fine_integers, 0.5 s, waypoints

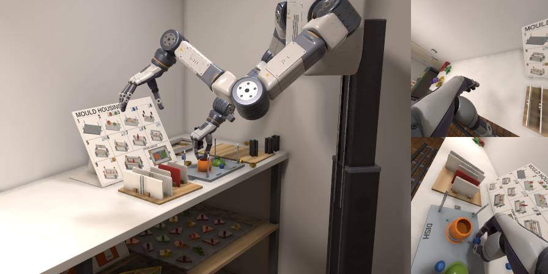R 384 -343 57, 0 -1 -100, 96 27 0, 5, tips 15 33 124, 16 60 125, 7 45 62, -10 43 56, -22 42 50. L 623 38 341, 0 0 -100, -100 0 0, 96, tips 15 12 123, 21 -106 124, 4 -106 125, -13 -107 122, -28 -104 102. Base. Camera 662 1712 666, -14 -96 -25, -99 14 0
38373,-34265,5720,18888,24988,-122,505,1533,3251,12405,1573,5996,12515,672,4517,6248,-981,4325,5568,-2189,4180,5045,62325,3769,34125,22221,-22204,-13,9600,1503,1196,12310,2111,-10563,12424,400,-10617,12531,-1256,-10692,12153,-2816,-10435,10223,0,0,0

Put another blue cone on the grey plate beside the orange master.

38262,-33676,4388,18826,25133,-56,0,1700,4498,11996,1755,4819,12133,667,4518,6237,-992,4347,5558,-2116,4104,5113,62373,3687,34124,22213,-22204,-11,9600,1501,1196,12310,2112,-10563,12425,400,-10616,12531,-1257,-10692,12153,-2816,-10435,10224,11,9,-2
